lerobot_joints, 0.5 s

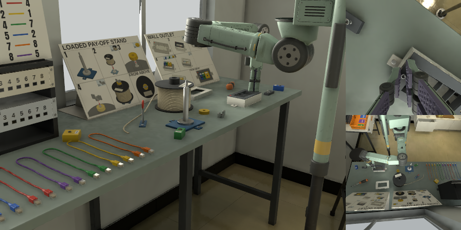R joints 7 97 91 114 84 86 41, 421 -407 54, 1 0 -100, -30 95 -1, 8. Torso joints 619. Base. Camera 94 1282 464, 37 -88 -31, -92 -39 1
{"j1.pos": 7.4, "j2.pos": 97.0, "j3.pos": 91.0, "j4.pos": 114.2, "j5.pos": 84.5, "j6.pos": 86.2, "j7.pos": 41.0, "grip.pos": 6, "t1.pos": 619.0, "forward.pos": 0.0, "left.pos": 0.0, "turn_left.pos": 0.0}

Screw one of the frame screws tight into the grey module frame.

{"j1.pos": 6.4, "j2.pos": 95.1, "j3.pos": 89.7, "j4.pos": 115.0, "j5.pos": 85.5, "j6.pos": 88.0, "j7.pos": 109.9, "grip.pos": 0, "t1.pos": 619.0, "forward.pos": -0.2, "left.pos": 0.1, "turn_left.pos": 0.0}
